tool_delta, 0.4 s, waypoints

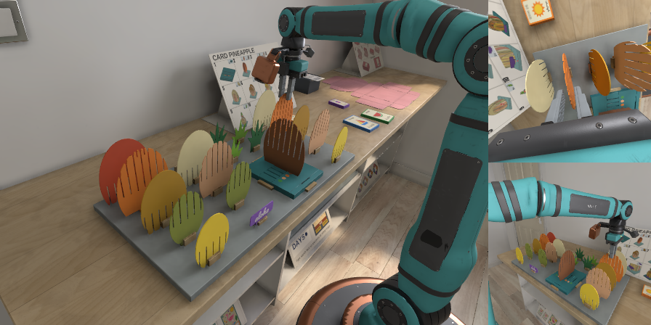R 160 343 980, 0 100 0, 76 0 -65, 20. Camera 520, 3 53 84, 100 -6 0

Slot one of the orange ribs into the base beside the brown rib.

R500500500500500500483
